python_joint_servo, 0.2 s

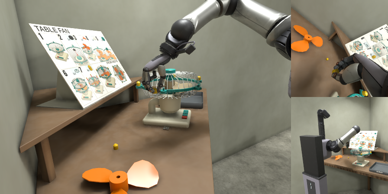R joints 134 33 49 114 -94 -41 58, 498 -21 958, -1 -1 -100, 92 40 -2, 7, tips 13 29 104, 20 47 104, 6 50 105, -9 36 47. Torso joints 714. Base. Camera 349 541 1096, 30 -92 -27, -95 -30 -4
arm.servo_j([2.330, 0.582, 0.851, 1.986, -1.639, -0.713, 1.012])
arm.gripper.move(0.007)
arm.move_thumb(0.013, 0.029, 0.104)
arm.move_index(0.020, 0.047, 0.104)
arm.move_middle(0.006, 0.050, 0.105)
arm.move_ring(-0.009, 0.036, 0.047)
torso.move(0.714)
base.move(0.000, 0.000, 0.000)

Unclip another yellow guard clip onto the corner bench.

arm.servo_j([2.195, 0.330, 0.841, 1.796, -1.771, -0.747, 1.377])
arm.gripper.move(0.000)
arm.move_thumb(0.014, 0.046, 0.097)
arm.move_index(0.019, 0.041, 0.102)
arm.move_middle(0.005, 0.040, 0.101)
